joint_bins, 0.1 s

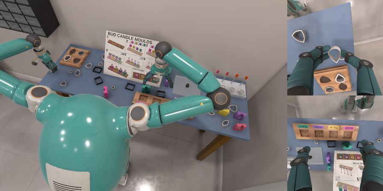R joints 130 103 -68 133 124 -101 -27, 332 -280 211, 0 0 -100, 0 100 0, 126, tips 0 -75 146, 12 74 147, -12 74 147. L joints 106 111 -83 112 -77 78 94, 428 444 62, 1 0 -100, 36 93 0, 25, tips 0 22 145, 12 -19 147, -12 -22 146. Torso joints 366. Base. Camera -233 -288 929, 55 8 -83, 18 -98 3

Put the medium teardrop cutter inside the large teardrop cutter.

128 128 128 128 128 128 128 255 128 128 128 128 128 128 128 128 128 127 122 132 123 127 131 90 22 128 128 128 128 128 128 128 128 128 128 128 128 128
